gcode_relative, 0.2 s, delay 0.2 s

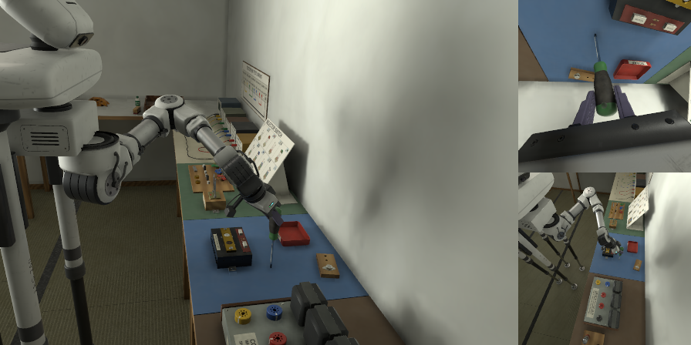R 711 72 174, 54 30 -78, -51 86 -2, 33. Base. Camera 491 -907 709, 16 92 -37, 99 -14 7

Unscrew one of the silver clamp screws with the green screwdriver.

G91 G1 X0.3 Y0.0 Z-0.4 A-4.2 B6.6 C0.0 S29.3
